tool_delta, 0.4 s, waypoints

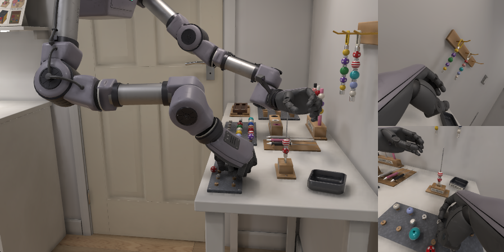R 105 326 799, 3 90 43, 98 7 -21, 0, tips 15 35 109, 22 56 110, 5 43 68, -12 41 61, -27 38 55. L 296 196 917, -17 19 -97, -93 29 22, 21, tips 15 -29 125, 22 -65 126, 5 -65 125, -12 -65 122, -32 -65 109. Base. Camera 338, -1 25 97, 100 2 0

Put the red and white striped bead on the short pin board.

R500500500500500500505t500496500i500504500m500500506r500499505l500499503 L500500500500500500499t500499500i500500500m500500500r500500500l500500500 B500500500
